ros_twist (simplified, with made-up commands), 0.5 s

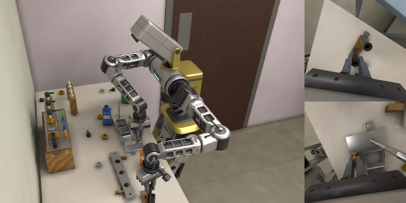R 239 103 886, 0 0 -100, 100 -2 0, 9. L 320 501 945, 0 0 -100, 97 26 0, 19. Base. Camera 639 1317 1983, -30 -77 -56, -94 34 3

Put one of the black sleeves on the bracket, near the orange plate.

right_twist: {linear: {x: 0.023, y: -0.038, z: 0.114}, angular: {x: 0.00, y: 0.00, z: -0.03}}
right_gripper: {position: 0.060}
left_twist: {linear: {x: -0.002, y: -0.042, z: 0.123}, angular: {x: 0.00, y: 0.00, z: 0.00}}
left_gripper: {position: 0.014}
cmd_vel: {linear: {x: 0.000, y: 0.000}, angular: {z: 0.000}}
